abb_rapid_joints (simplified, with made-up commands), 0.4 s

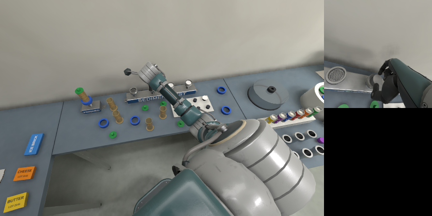R joints 17 25 -7 95 -3 -86 53, 563 -336 102, 1 1 -100, 68 -74 0, 16, tips 17 25 107, 18 67 108, 6 44 64, -10 42 57, -22 41 52. Torso joints 763. Base. Head -38 58. Camera 107 -47 710, 42 -33 -85, -62 -78 0
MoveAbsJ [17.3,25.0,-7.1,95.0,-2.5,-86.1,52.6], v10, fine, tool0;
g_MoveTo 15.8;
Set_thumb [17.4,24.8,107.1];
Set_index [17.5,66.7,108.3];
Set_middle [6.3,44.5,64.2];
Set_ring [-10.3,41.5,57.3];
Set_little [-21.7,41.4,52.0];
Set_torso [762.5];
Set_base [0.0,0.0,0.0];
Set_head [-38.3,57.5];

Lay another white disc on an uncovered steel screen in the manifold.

MoveAbsJ [16.4,24.5,-7.3,92.8,-3.3,-83.1,53.3], v50, fine, tool0;
g_MoveTo 0.5;
Set_thumb [17.3,27.4,105.5];
Set_index [18.4,60.9,106.1];
Set_middle [6.4,44.6,64.2];
Set_ring [-10.5,41.7,57.2];
Set_little [-21.1,40.6,52.5];
Set_base [-0.1,0.1,0.0];
